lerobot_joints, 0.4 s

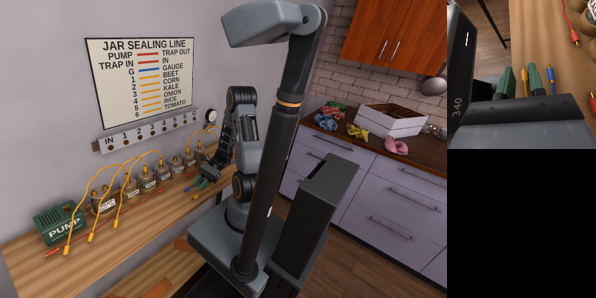R joints 33 33 134 52 66 10, 323 -10 69, 0 86 -52, 100 1 2, 26. Torso joints 541. Base. Camera -214 551 757, 51 -68 -53, -76 -65 10
{"j1.pos": 33.1, "j2.pos": 33.5, "j3.pos": 133.6, "j4.pos": 51.7, "j5.pos": 66.4, "j6.pos": 10.2, "grip.pos": 28, "t1.pos": 541.0, "forward.pos": 0.0, "left.pos": 0.0, "turn_left.pos": 0.0}

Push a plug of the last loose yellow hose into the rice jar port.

{"j1.pos": 31.0, "j2.pos": 38.1, "j3.pos": 134.1, "j4.pos": 56.0, "j5.pos": 62.2, "j6.pos": 6.4, "grip.pos": 28, "t1.pos": 540.9, "forward.pos": 0.1, "left.pos": 0.0, "turn_left.pos": 0.0}
